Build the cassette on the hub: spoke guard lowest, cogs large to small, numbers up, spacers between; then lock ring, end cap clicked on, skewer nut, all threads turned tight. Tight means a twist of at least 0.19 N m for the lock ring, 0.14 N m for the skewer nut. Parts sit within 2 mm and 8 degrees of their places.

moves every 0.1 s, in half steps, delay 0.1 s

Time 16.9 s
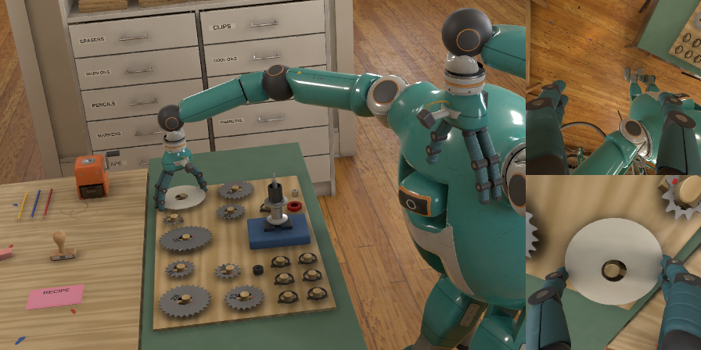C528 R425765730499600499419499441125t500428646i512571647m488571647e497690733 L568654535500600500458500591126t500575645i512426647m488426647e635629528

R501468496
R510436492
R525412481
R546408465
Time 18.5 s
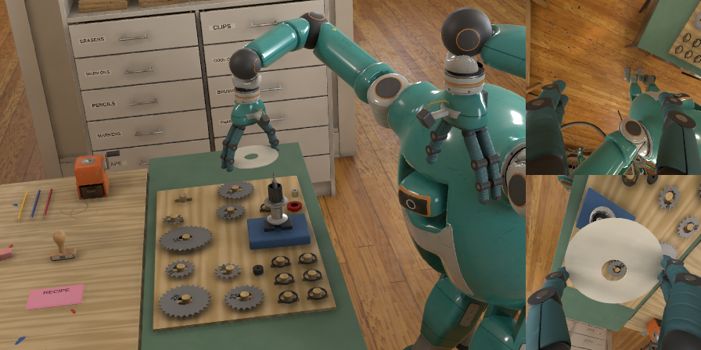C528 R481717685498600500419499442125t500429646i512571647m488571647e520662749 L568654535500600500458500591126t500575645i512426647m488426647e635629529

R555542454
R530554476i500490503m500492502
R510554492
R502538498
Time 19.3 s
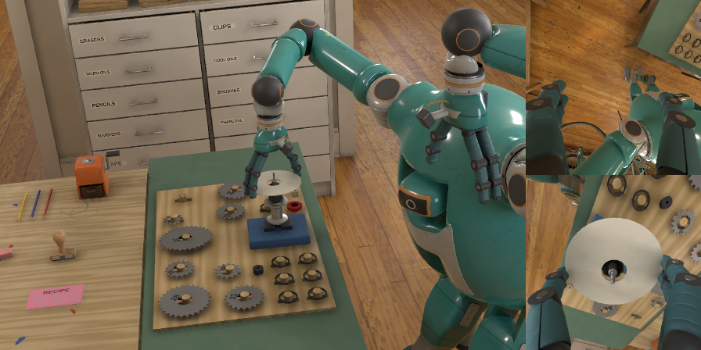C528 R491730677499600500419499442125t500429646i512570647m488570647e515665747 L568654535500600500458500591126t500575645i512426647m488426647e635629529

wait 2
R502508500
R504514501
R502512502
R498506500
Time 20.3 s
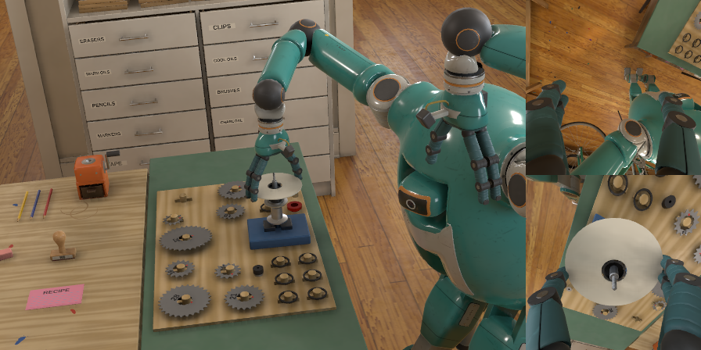C528 R491732677499600499419499442125t500429646i512570647m488570647e515666748 L568654535500600500458500591126t500575645i512426647m488426647e635629529

R498500502
R496502499
R499502496
hold
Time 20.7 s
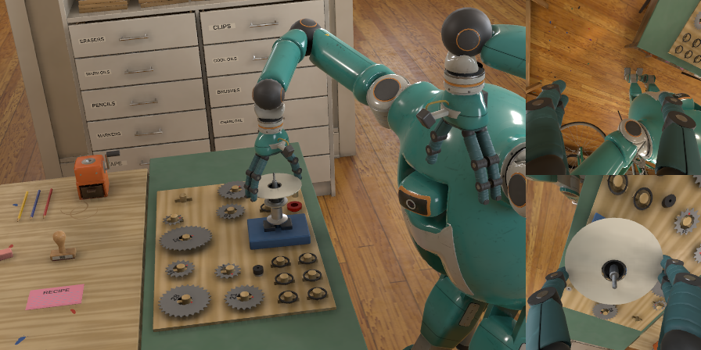C528 R491733678499600499419499442125t500429646i512570647m488570647e515666748 L568654535500600500458500591126t500575645i512426647m488426647e635629529

R502500498
R504500503
R501500504
R498500502
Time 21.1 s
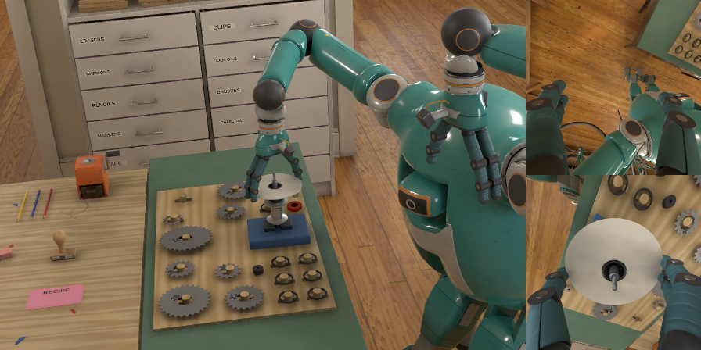C528 R491733678499600499419499442125t500429646i512570647m488570647e515666748 L568654535500600500458500591126t500575645i512426647m488426647e635629529

R496500499
R499502496
hold
R502502500
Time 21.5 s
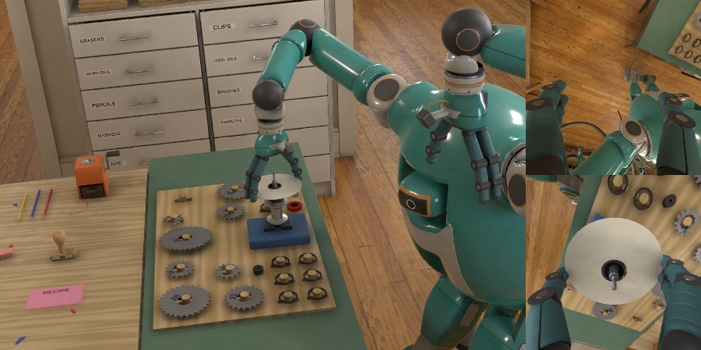C528 R491733677499600500419499442125t500429646i512570647m488570647e515666747 L568654535500600500458500591126t500575645i512426647m488426647e635629529

R502504500
R500508500
R500510500
R500510500
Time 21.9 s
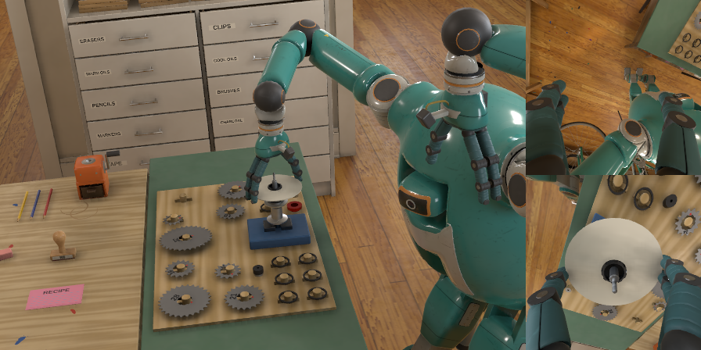C528 R491734677499600499419499442125t500429646i512570647m488570647e515666748 L568654535500600500458500591126t500575645i512426647m488426647e635629529

R500512500
R502516500
R502518500
R500518500
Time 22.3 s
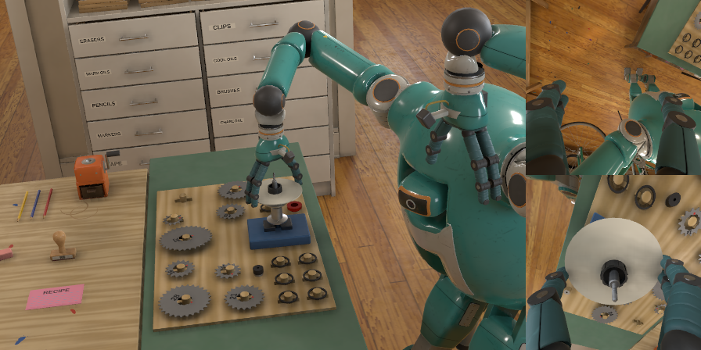C528 R491737677499600499419499442125t500429646i512570647m488570647e515667747 L568654535500600500458500591126t500575645i512426647m488426647e635629529

R500516500
R500512500
R500510500
R500510500t500508503i500492503m500495502e498494498
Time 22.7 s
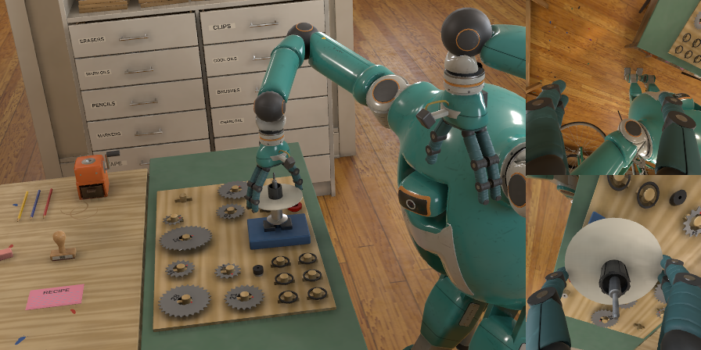C528 R491740678499600499419499442125t500429646i512570647m488570647e514668747 L568654535500600500458500591126t500575645i512426647m488426647e635629529

Rt500503501i500497501m500498501
Rt500499500i500501500m500501500
Rt500498500i500502500m500502500
Rt500497500i500503499m500503499
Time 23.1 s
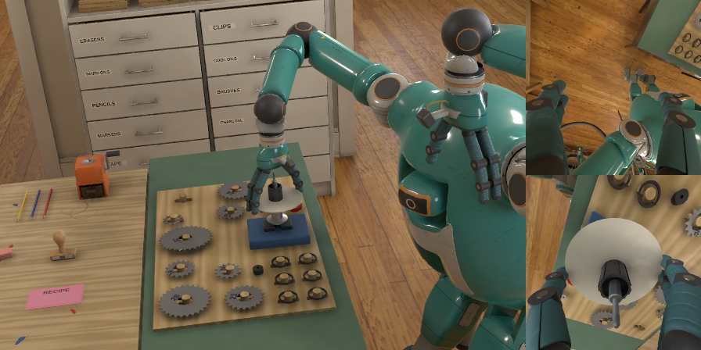C528 R491742678499600499419499442126t500427646i512571647m488571647e514667747 L568654535500600500458500591126t500575645i512426647m488426647e635629529

Rt500498500
hold
Rt500499499i500501499
Ri500501499m500501499
hold
Ri500501500
Ri500501500m500501500
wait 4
R500498500
hold
hold
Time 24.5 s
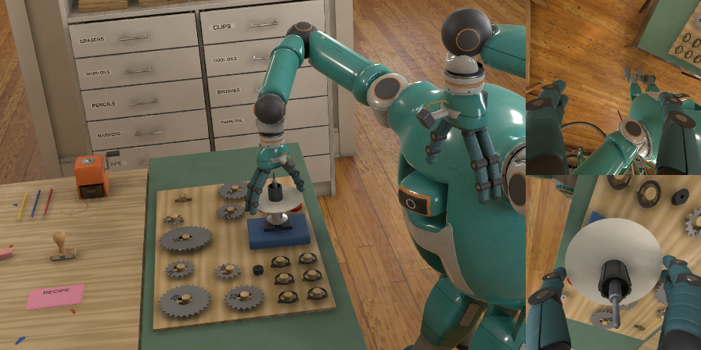C528 R491741678499600499419499442126t500424644i512576645m488576646e514667747 L568654535500600500458500591126t500575645i512426647m488426647e635629529

hold
R500484500
R500462500
R500434500500504500500
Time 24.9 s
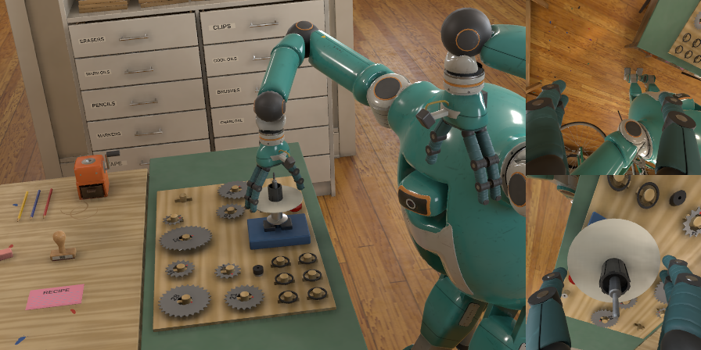C528 R491739678499600499419499442126t500424644i512576645m488576646e514667747 L568654535500600500458500591126t500575645i512426647m488426647e635629529

R496414499500508500500
R482418500500510500500
R463438500500510500500
R437470499500510500500
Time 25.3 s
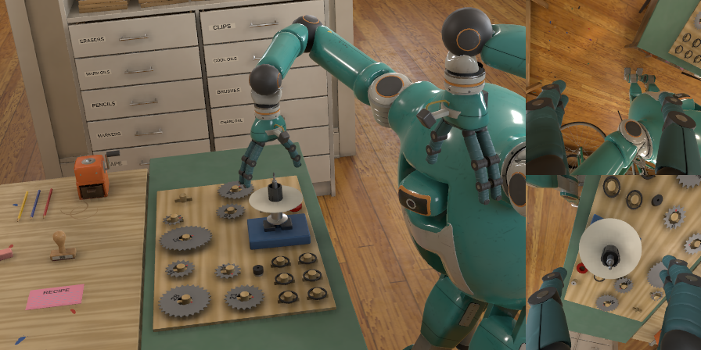C528 R488722678499600499415498447126t500424644i512576645m488576646e516663748 L568654535500600500458500591126t500575645i512426647m488426647e635629529

R411500498502512500500
R398532499502514500500
R396554499500516500500
R398568499500516500500
